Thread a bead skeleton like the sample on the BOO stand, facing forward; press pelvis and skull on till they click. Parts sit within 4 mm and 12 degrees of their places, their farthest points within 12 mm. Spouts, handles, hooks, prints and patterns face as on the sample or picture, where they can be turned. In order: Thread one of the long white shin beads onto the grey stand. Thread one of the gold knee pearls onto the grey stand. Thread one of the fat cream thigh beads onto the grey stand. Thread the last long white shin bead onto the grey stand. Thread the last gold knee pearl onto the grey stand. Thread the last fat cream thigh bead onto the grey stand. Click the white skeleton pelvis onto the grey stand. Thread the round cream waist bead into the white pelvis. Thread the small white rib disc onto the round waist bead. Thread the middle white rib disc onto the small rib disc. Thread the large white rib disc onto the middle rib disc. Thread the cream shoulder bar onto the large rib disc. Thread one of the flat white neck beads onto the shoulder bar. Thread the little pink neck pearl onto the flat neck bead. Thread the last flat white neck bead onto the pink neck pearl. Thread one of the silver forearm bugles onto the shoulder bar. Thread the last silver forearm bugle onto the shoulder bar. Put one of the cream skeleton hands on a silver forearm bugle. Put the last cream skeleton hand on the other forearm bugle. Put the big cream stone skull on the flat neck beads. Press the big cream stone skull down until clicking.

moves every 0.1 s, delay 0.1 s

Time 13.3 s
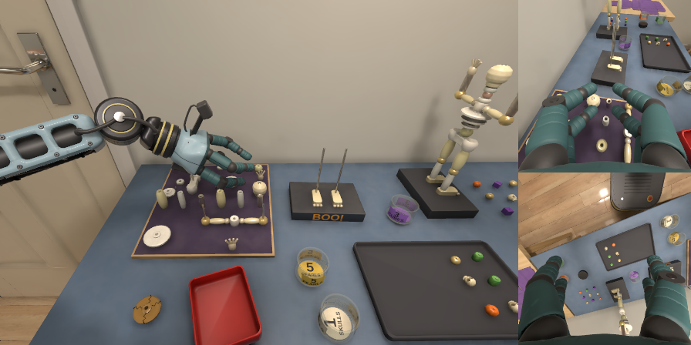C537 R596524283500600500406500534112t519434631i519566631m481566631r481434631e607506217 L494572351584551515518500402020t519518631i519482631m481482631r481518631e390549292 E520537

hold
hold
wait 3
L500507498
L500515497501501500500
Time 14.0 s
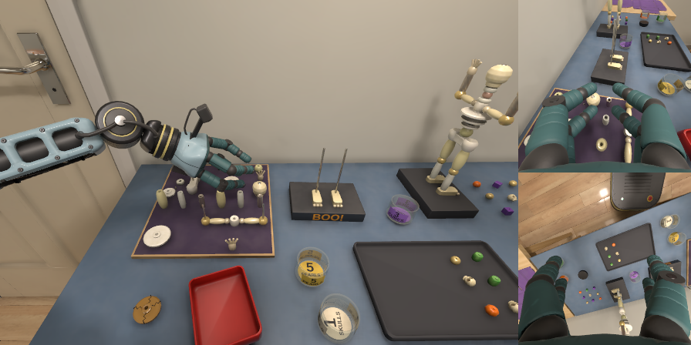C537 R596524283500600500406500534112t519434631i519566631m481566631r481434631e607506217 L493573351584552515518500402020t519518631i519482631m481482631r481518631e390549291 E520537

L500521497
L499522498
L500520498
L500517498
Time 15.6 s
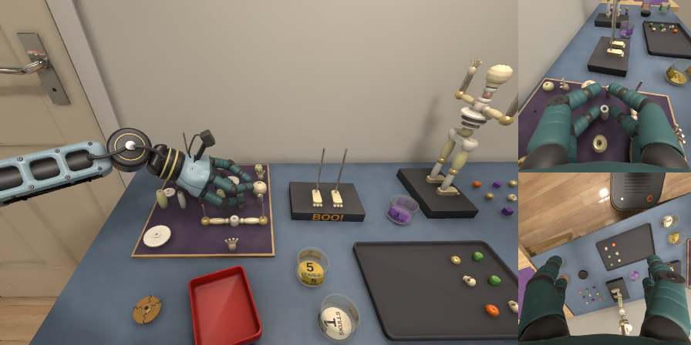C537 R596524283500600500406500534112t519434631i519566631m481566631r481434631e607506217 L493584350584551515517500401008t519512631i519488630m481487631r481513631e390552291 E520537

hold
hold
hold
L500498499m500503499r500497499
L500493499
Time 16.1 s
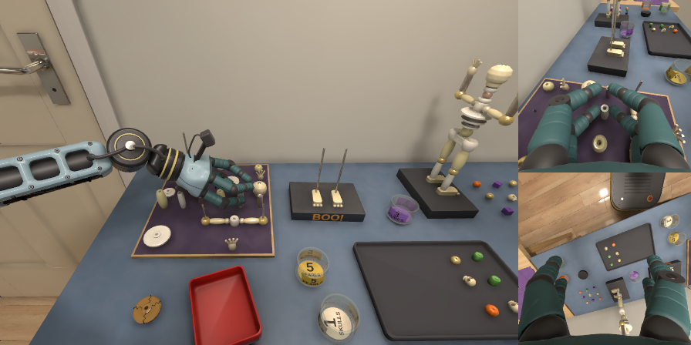C537 R596524283500600500406500534112t519434631i519566631m481566631r481434631e607506217 L493584350584551515517500401007t519512631i519489631m481487632r481514632e390552291 E520537

L500486500
L503474502r500496499
L507464505m500503499
L516456512
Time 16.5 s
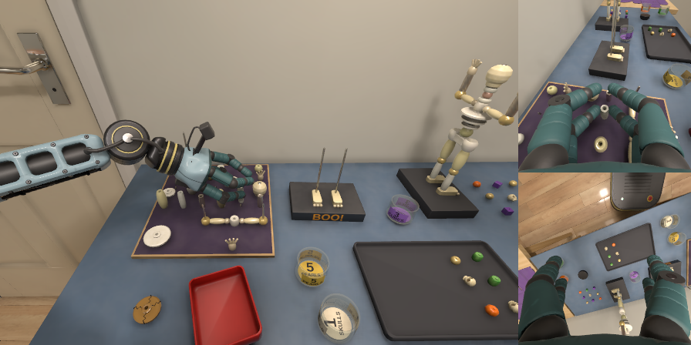C537 R596524283500600500406500534112t519434631i519566631m481566631r481434631e607506217 L494579351584551515517500401007t519512631i519489631m481487632r481513632e390551291 E520537

L524452519m500504499e522472524
L535454523r500496499e531469531
L542458525e537466532
L549463522m500504498r500496498
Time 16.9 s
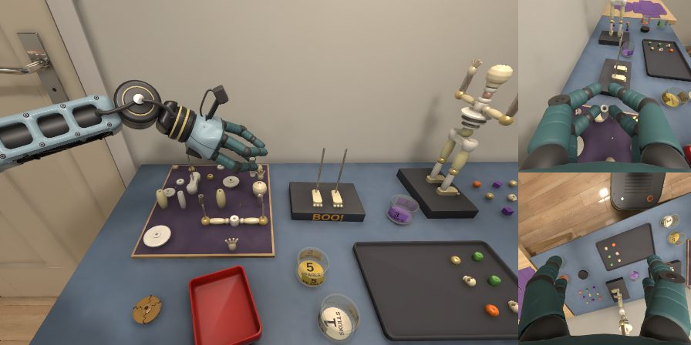C537 R596524283500600500406500534112t519434631i519566631m481566631r481434631e607506217 L500567356584552514517500401007t519512631i519489631m481487632r481513632e396544298 E520537

L554467518
L558470510m500505498r500495498
L560472501
L560474492
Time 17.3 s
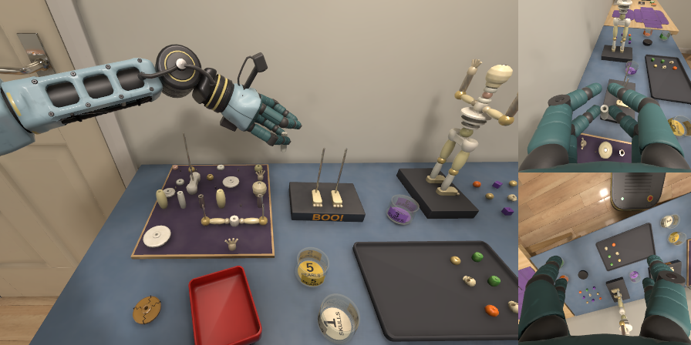C537 R596524283500600500406500534112t519434631i519566631m481566631r481434631e607506217 L516556362584552514517500401007t519512631i519489631m481487631r481513631e409534308 E520537

L559476484e542474510
L554479479
L547483476
L535492479m500506498
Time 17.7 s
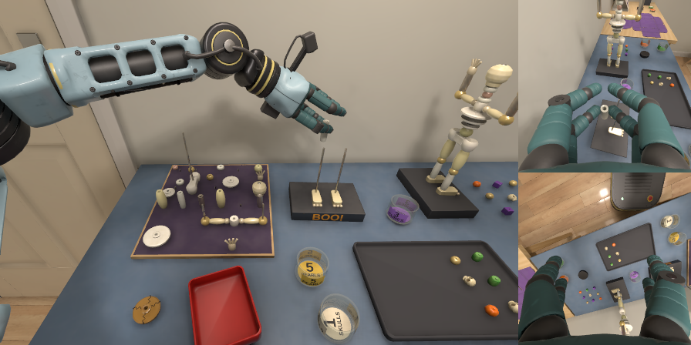C537 R596524283500600500406500534112t519434631i519566631m481566631r481434631e607506217 L537547358584552515517500401007t519512631i519489631m481487631r481513631e423526312 E520537

L524499483
L513503489
Lr500494498
hold
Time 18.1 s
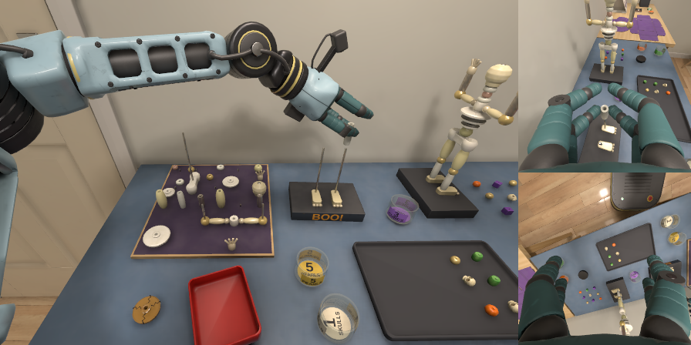C537 R596524283500600500406500534112t519434631i519566631m481566631r481434631e607506217 L545547353584552515517500401007t519512631i519489631m481487631r481513631e429522312 E520537

Lm500506498
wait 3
Lm500507498
L499500500
Lr500493498
hold
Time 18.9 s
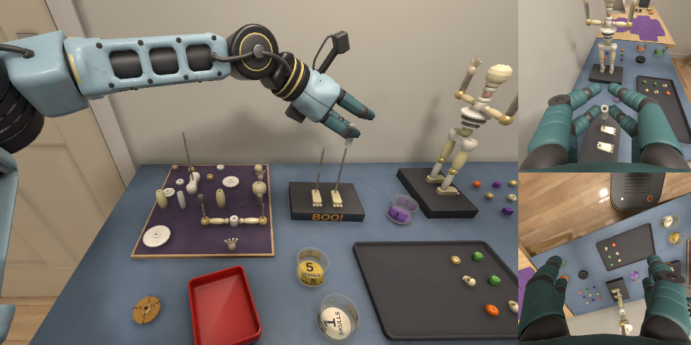C537 R596524283500600500406500534112t519434631i519566631m481566631r481434631e607506217 L545547353584551515517500401007t519512631i519489631m481488631r481513631e429522312 E520537

L499499499
hold
Lr500493497
Lm500507497
hold
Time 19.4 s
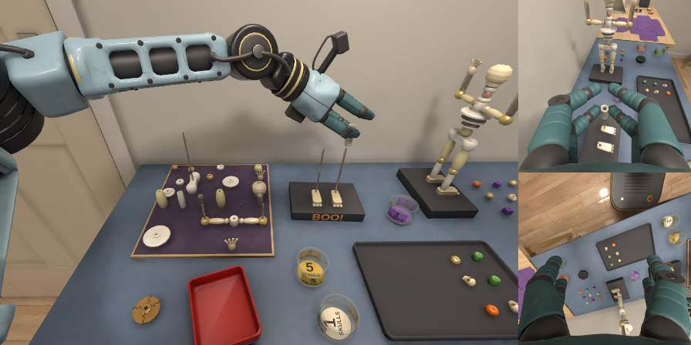C537 R596524283500600500406500534112t519434631i519566631m481566631r481434631e607506217 L545547353584551515517500401007t519512631i519489631m481488631r481512631e429522312 E520537

hold
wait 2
L499500499
L498501500
L498503500r500492497
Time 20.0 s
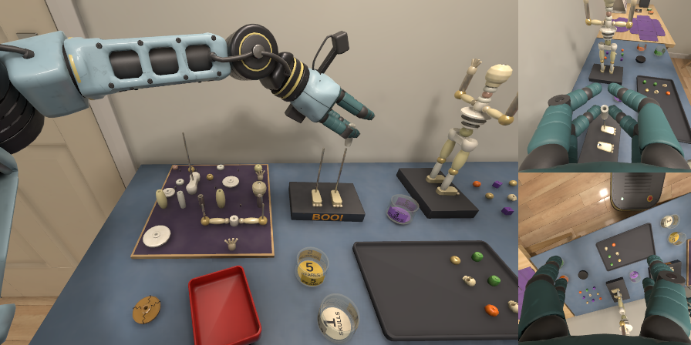C537 R596524283500600500406500534112t519434631i519566631m481566631r481434631e607506217 L545547353584551515517500401007t519512631i519489631m481488631r481512631e429522312 E520537

L499505500
L499506499m500508497
L499507499
L499507499
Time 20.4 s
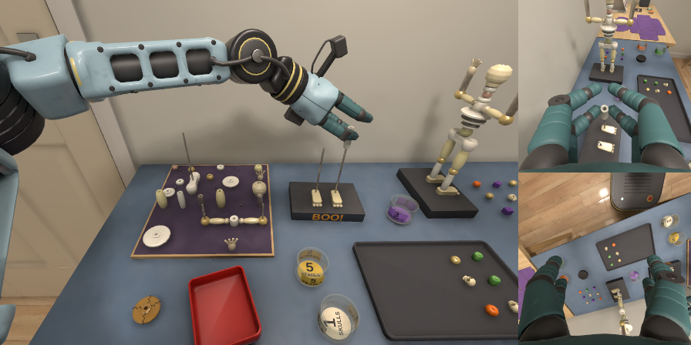C537 R596524283500600500406500534112t519434631i519566631m481566631r481434631e607506217 L545549353584551515517500401007t519512631i519489631m481488631r481512631e429523312 E520537

L499505499
hold
hold
hold
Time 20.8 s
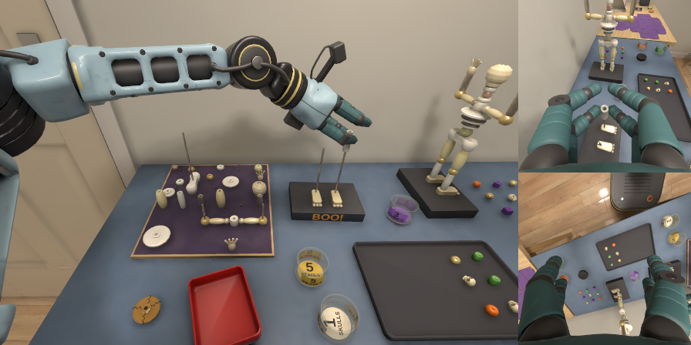C537 R596524283500600500406500534112t519434631i519566631m481566631r481434631e607506217 L545550353584551515517500401007t519512631i519489631m481488631r481512631e429523312 E520537

L499508499
L499517499
L499529499
L500537499e501509505
L500543499
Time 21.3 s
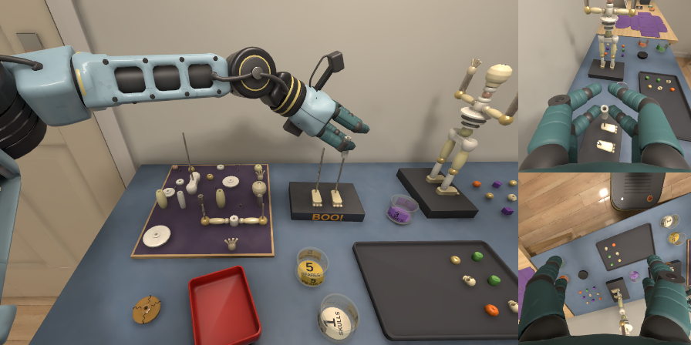C537 R596524283500600500406500534112t519434631i519566631m481566631r481434631e607506217 L544555353584551515517500401007t519512631i519489631m481488631r481512631e428525313 E520537

L499544499r500491496
L499541499
L499536499
L499528499m500509496
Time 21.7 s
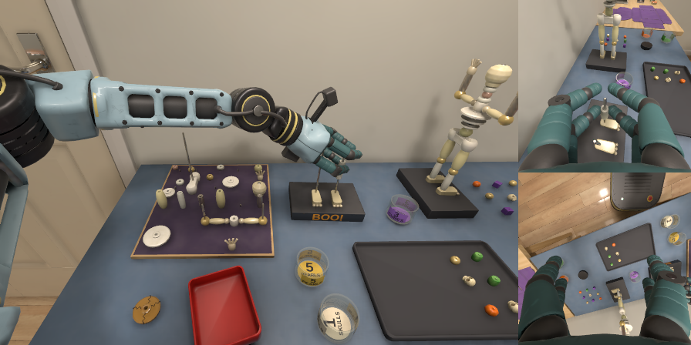C537 R596524283500600500406500534112t519434631i519566631m481566631r481434631e607506217 L545568353585551515517500401007t519512631i519489631m481488631r481512631e428529315 E520537

L499520499
L499512499r500491497
hold
hold
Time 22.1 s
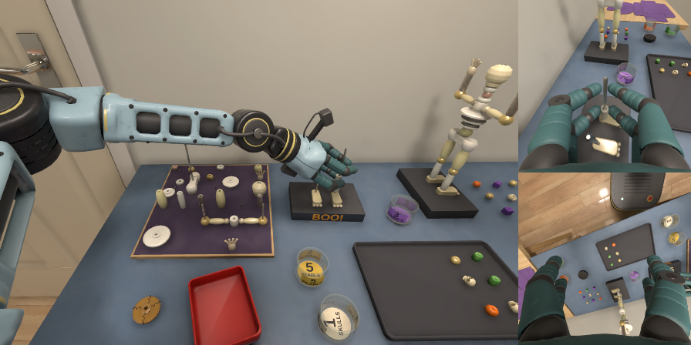C537 R596524283500600500406500534112t519434631i519566631m481566631r481434631e607506217 L545576353585551515517500401007t519512631i519489631m481488631r481512631e429532316 E520537

hold
hold
Lt500507500i500493500m500501497r500498497
Lm500500497r500499497
Lm500499498r500500497
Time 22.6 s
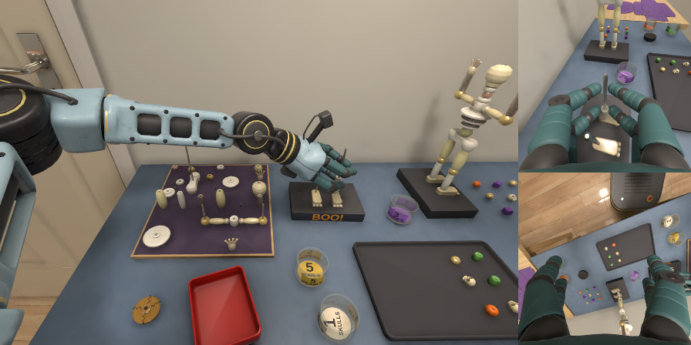C537 R596524283500600500406500534112t519434631i519566631m481566631r481434631e607506217 L545577353584551515517500401010t519513631i519487631m481488631r481513631e429532316 E520537

L499497500m500499499r500501498
L499490500m500498500r500501499
L498480500t500502500i500498500m500495501r500504500
L497465500m500495502r500505502
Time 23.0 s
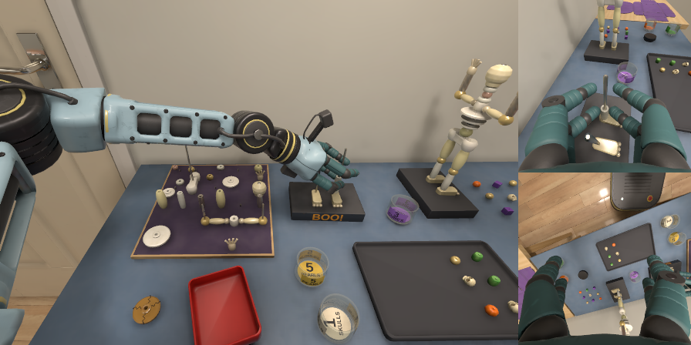C537 R596524283500600500406500534112t519434631i519566631m481566631r481434631e607506217 L545576353584551515517500401021t519519631i519482631m481486629r481514629e429532316 E520537

L494451501500499500500m500495502r500505502
L487441502500495500500e491474485
L479438504500489500500r500502501e487465477
L469447507500479500500
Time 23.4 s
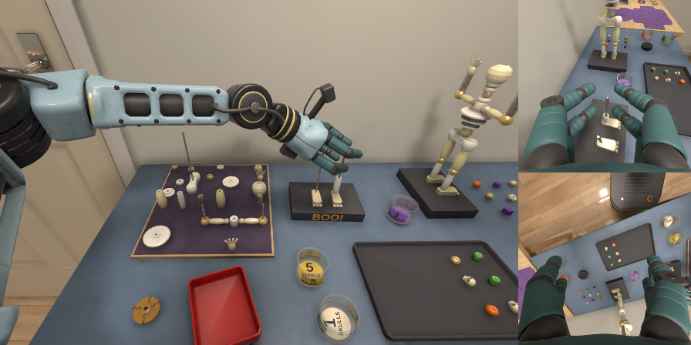C537 R596524283500600500406500534112t519434631i519566631m481566631r481434631e607506217 L543563354584552516518500402024t519520631i519480631m481481631r481519630e427527314 E520537

L462460509500469500500e488444453
L459477510500462500500e500436443
L458490510500458500500e512439440
L459500509500456500500e516454452
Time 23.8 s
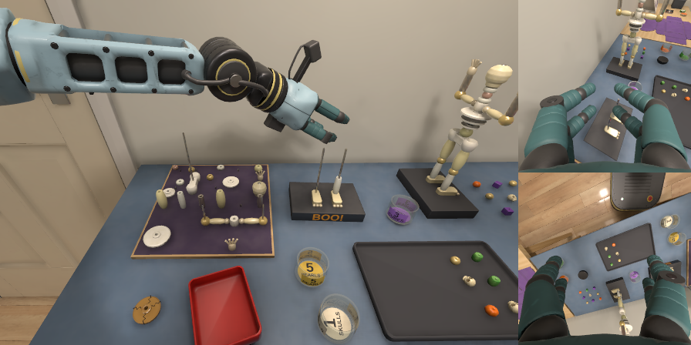C537 R596524283500600500406500534112t519434631i519566631m481566631r481434631e607507217 L533549357576552538545500411024t519520631i519480631m481480631r481520631e423511301 E520537

L461506509500456500500e513475474
L464510510501455500500e510493496
L467511510502455499500e512504512
L468514510502455499500e517510522
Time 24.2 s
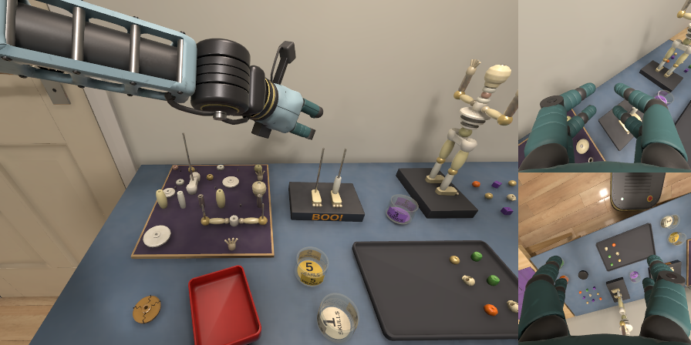C537 R596524283500600500406500534112t519434631i519566631m481566631r481434631e607506217 L520551361550553568580500440024t519520631i519480631m481480631r481520631e426500290 E520537

L469516508502455500500e523514528
L469519508501456500500e528518532
L469521507501456500500e532521534
L469522507501456500500e537518529
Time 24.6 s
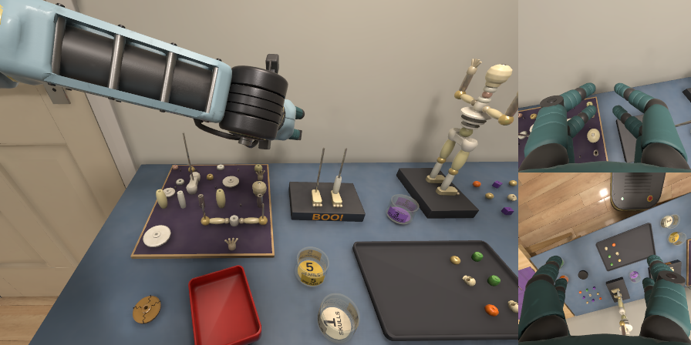C537 R596524283500600500406500534112t519434631i519566631m481566631r481434631e607506217 L509555365513552585599500485024t519520631i519480631m481480631r481520631e432504297 E520537

L469523508500456501500
L469524508500455501500
L468524508500455501500
L467525508500456501500
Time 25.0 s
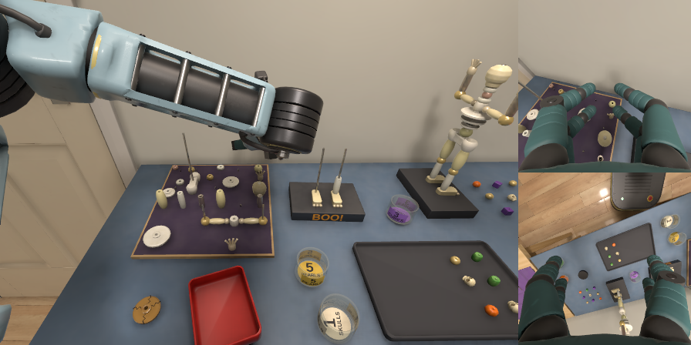C537 R596525283500600500406500534112t519434631i519566631m481566631r481434631e607506217 L498562368473552581595500532024t519520631i519480631m481480631r481520631e443509305 E520537

L465526509500456501500
L461529510500456501500
L459530511500457500500
L458531511500462500500
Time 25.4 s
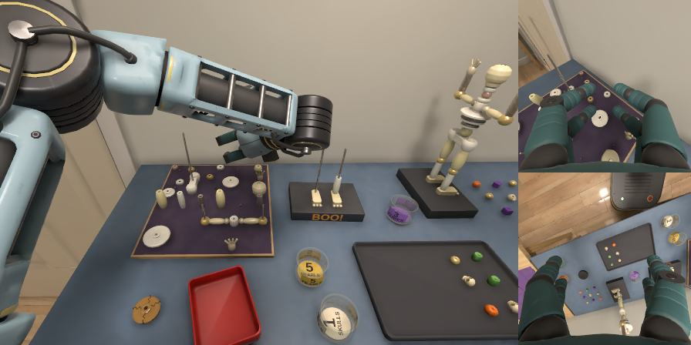C537 R596525283500600500406500534112t519434631i519566631m481566631r481434631e607506217 L486570370438552559569500573024t519520631i519480631m481480631r481520631e454516310 E520537

L460531511501468500500
L467529508501479501500
L477525505
L487516502500496500500
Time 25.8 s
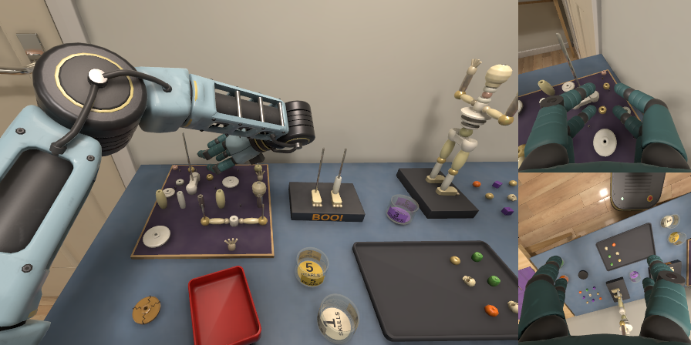C537 R596525283500600500406500534112t519434631i519566631m481566631r481434631e607506217 L475579373421552534539500592024t519520631i519480631m481480631r481520631e458525315 E520537

hold
L497503500
hold
hold
